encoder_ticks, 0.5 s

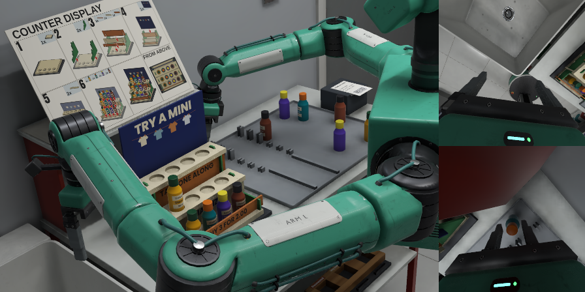R joints 90 55 -97 87 90 -71 3, 678 -368 92, 17 10 -98, 49 -87 0, 43. L joints 98 53 -84 92 -85 103 -140, 617 343 259, 0 0 -100, 0 -100 0, 110. Torso joints 639. Base. Camera 35 1181 939, 32 -83 -46, -94 -32 -8
3067,2674,948,3039,3068,1237,2078,43,3165,2654,1096,3097,1085,3215,453,110,639,0,0,2048

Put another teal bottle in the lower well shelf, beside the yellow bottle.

3067,2674,949,3038,3068,1236,2077,0,3165,2654,1096,3097,1085,3215,452,110,639,0,0,2048
